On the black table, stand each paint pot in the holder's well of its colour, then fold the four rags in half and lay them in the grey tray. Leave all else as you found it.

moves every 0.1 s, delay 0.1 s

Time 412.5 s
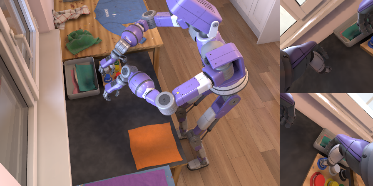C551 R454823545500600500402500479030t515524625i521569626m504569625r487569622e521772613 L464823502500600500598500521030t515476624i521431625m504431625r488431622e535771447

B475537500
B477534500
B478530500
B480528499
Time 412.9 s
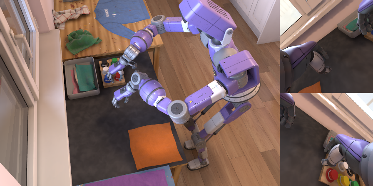C551 R467823533500600500402500480030t515524625i521569626m504569625r487569622e534772601 L476823490500600500598500520030t515476624i521431625m504431625r488431622e548771435

B483525500
B486521500
B488517500
B491513500
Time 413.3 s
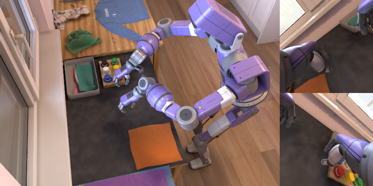C551 R475823526500600500402500480030t515524625i521569626m504569625r487569622e542772594 L484823482500600500598500520030t515476624i521431625m504431625r488431622e556771428

B494508500
B497504500
hold
hold
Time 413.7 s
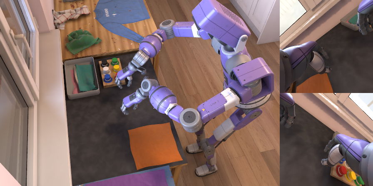C551 R477823524500600500402500480030t515524625i521569626m504569625r487569622e544772592 L486823481500600500598500520030t515476624i521431625m504431625r488431622e558771426

hold
hold
R502500498 L502500498
R505501495 L505501495
R510502490 L510502490
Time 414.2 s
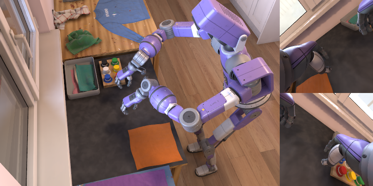C551 R477823524500600500402500480030t515524625i521569626m504569625r487569622e544772592 L486823481500600500598500520030t515476624i521431625m504431625r488431622e558771426

R514503485 L514503485
R519504480 L519504479
R524505476 L524504475
R528505472 L528505471
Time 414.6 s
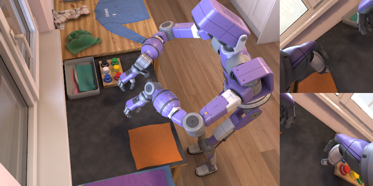C551 R483824518500600500402500480030t515524625i521569626m504569625r487569622e544775590 L492824475500600500598500520030t515476624i521431625m504431625r488431622e562772419

R531505468500500501500 L531506468500500501500e527499466
R531506468 L531506467e529497466
R531506468 L531506467e531497469
R530506469 L531506468e532497471
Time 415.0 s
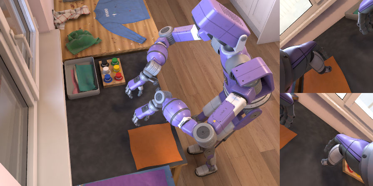C551 R495827506499600500402499480030t515524625i521569626m504569625r487569622e543780583 L504827462498600500598502520030t515476624i521431625m504431625r488431622e573772405

R531506468e497511476 L531506468e534494472
R532507468 L532507467
R531505468500499501500 L531506466
R531506469 L531507467500500500500
